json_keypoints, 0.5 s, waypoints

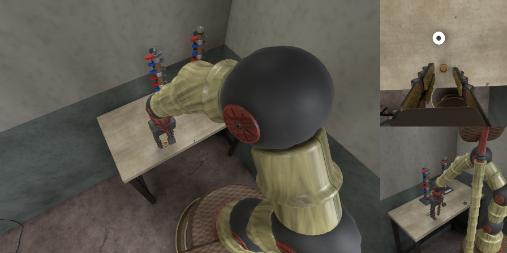R 434 189 769, 9 3 -99, 29 -96 -1, 42. Base. Camera 40 176 1498, 51 -13 -85, -25 -97 0
{"arm": {"points": [422.9, 185.0, 888.1, 425.3, 218.8, 768.9, 443.2, 159.3, 768.5]}, "base": [0.0, 0.0, 0.000]}

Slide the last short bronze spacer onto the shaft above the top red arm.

{"arm": {"points": [423.3, 184.9, 864.7, 429.8, 204.9, 745.4, 439.4, 173.0, 745.2]}, "base": [0.1, -0.1, 0.000]}
